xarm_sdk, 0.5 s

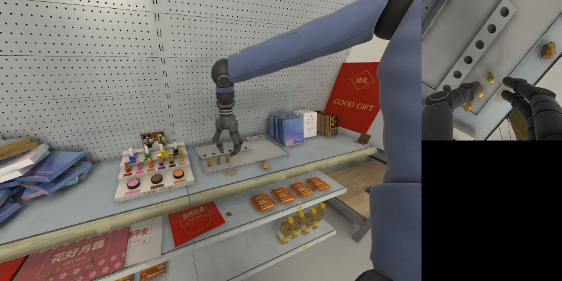R 675 -292 84, -4 -7 -100, -81 -58 8, 43, tips 0 -33 176, 15 32 178, -15 32 178. Base. Head -18 28. Camera 142 -33 451, 84 -27 -47, -31 -95 0
arm.set_servo_cartesian([675.3, -292.3, 84.1, 175.5, -1.9, -54.1])
arm.set_gripper_position(238)
arm.move_thumb(0.0, -33.5, 176.5)
arm.move_index(15.2, 31.8, 178.0)
arm.move_middle(-15.2, 31.7, 178.0)
base.move(0.0, 0.0, 0.0)
head.move(-18.1, 27.9)

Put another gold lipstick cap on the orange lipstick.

arm.set_servo_cartesian([676.4, -291.2, 43.6, 176.2, -1.6, -54.1])
arm.set_gripper_position(86)
arm.move_thumb(0.0, -16.0, 174.5)
arm.move_index(15.2, 15.8, 176.2)
arm.move_middle(-15.2, 15.7, 176.1)
base.move(0.0, 0.2, 0.0)
